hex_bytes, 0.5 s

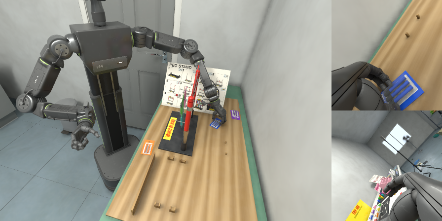R -268 476 427, 80 -7 -60, -60 0 -80, 54, tips 12 6 105, 20 73 105, 5 72 105, -8 34 55, -18 32 50. L 355 682 799, 0 100 0, -76 0 65, 32, tips 13 -16 105, 20 -60 105, 5 -60 105, -8 -34 51, -17 -33 46. Base. Camera 706, 2 60 80, 100 -4 0

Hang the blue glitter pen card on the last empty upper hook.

8008008008008008005468008008008008008008008008008008008008008008008017FD66680080080EC9D8008008008008008008008008008028027E07FD7F37E6800800800
